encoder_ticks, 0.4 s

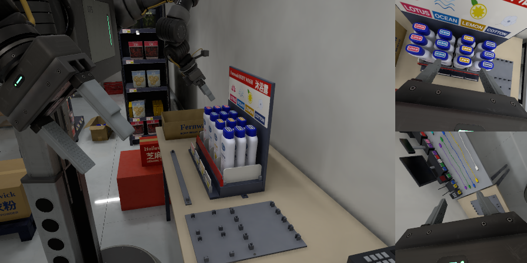R joints 94 117 -73 143 -73 -9 38, 312 -563 475, 63 -14 -77, -75 16 -64, 70. L joints 113 -1 -130 135 -74 -30 56, 467 153 358, 55 13 -83, 22 -98 -1, 90. Torso joints 916. Base. Camera 430 -843 607, -1 93 -38, 100 0 -1
3117,3377,1221,3672,1220,1942,2477,70,3331,2040,571,3583,1206,1707,2688,90,916,0,0,2048

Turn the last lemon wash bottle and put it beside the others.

done
